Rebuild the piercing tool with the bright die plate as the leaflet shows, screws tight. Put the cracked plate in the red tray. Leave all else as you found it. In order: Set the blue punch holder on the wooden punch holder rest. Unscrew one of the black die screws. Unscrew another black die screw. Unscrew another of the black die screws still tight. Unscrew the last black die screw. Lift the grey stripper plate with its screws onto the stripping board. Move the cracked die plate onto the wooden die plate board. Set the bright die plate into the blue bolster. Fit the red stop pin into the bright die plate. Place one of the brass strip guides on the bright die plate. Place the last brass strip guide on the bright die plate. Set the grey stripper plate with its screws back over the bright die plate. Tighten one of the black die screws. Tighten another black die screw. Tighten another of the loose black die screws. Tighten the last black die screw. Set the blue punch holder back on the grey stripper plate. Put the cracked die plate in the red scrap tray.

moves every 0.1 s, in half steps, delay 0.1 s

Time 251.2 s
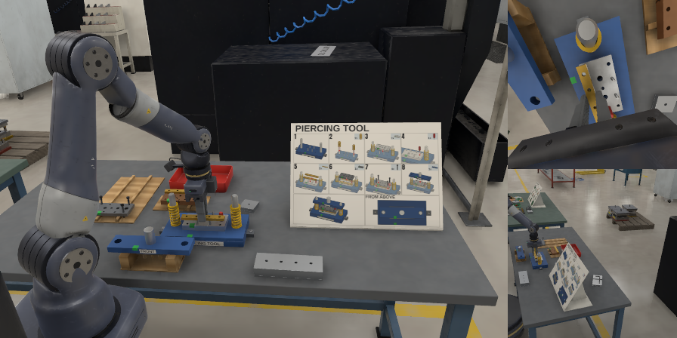C526 R459648479501600500512499599016e422531430

hold
hold
R500498498
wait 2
R500506498
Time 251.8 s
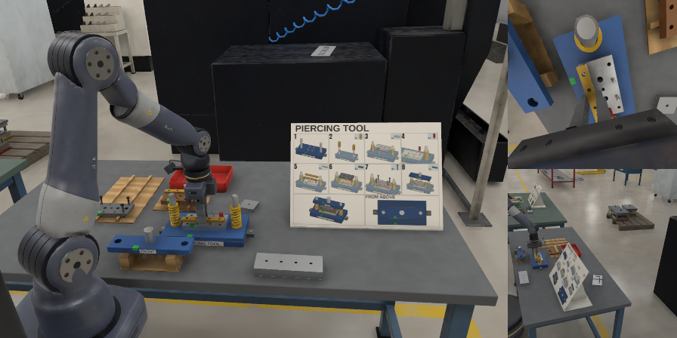C526 R459649479501600500512499599016e422532431

R500512498
R500514498
R500510498500500500511
R500506498
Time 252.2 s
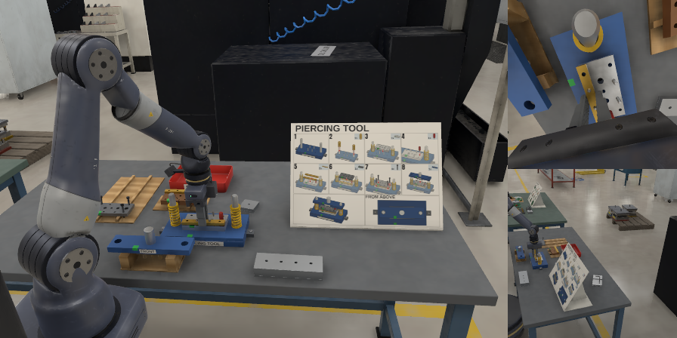C526 R459651479501600501512499599017e423532432

hold
hold
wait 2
R500476500
R497456504
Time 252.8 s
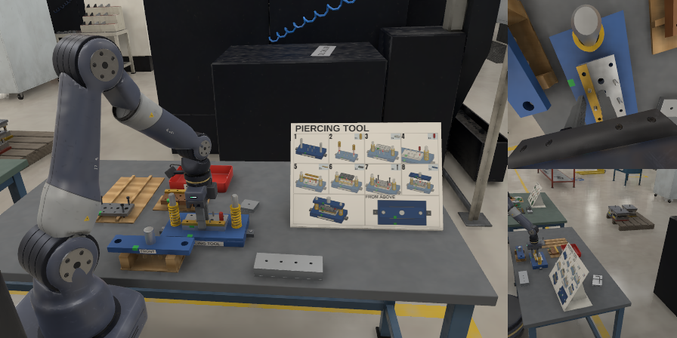C526 R459650479501600500512499599027e423532432

R491454523
R481466546
R469486572
R458506591
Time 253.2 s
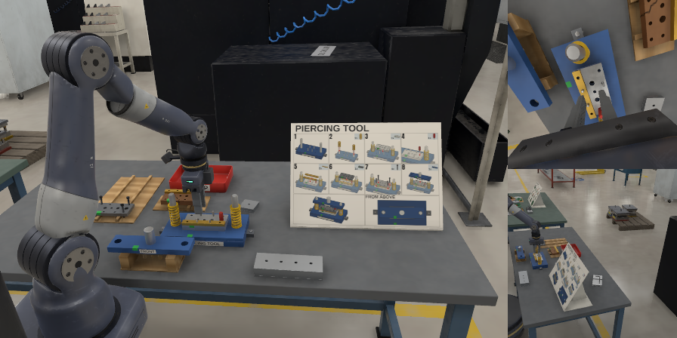C526 R455643489502600501512499599027e420532433

R455514598500498502500
R455514600
R457512599
R457512599
